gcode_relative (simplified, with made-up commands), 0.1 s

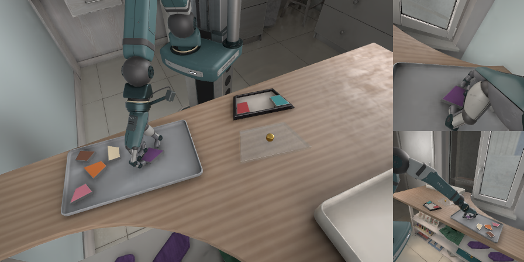R 570 264 10, -3 23 -97, 99 13 0, 33, tips 16 14 109, 15 80 110, 6 43 74. Base. Camera 735 601 530, -46 -42 -78, -58 81 -9

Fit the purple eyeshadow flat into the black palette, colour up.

G91 G1 X0.0 Y0.0 Z5.0 A0.0 B0.0 C0.0 S32.7
